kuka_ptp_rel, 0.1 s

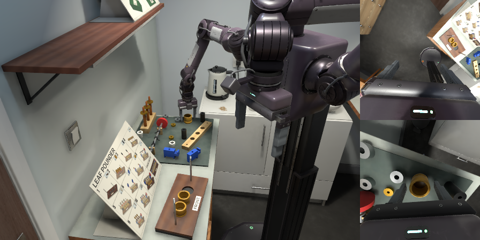R joints 56 96 -130 79 -17 14 4, 120 -642 43, 0 0 -100, -98 21 0, 73. L joints -12 146 29 101 -83 55 126, 431 298 575, 0 0 -100, 0 -100 0, 110. Torso joints 944. Base. Camera 796 682 930, -36 -77 -52, -89 45 -4

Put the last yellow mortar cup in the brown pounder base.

R: PTP_REL {A1 0.01, A2 -0.02, A3 0.03, A4 0.02, A5 -0.08, A6 0.02, A7 0.01}
R: GRIP(47.1)
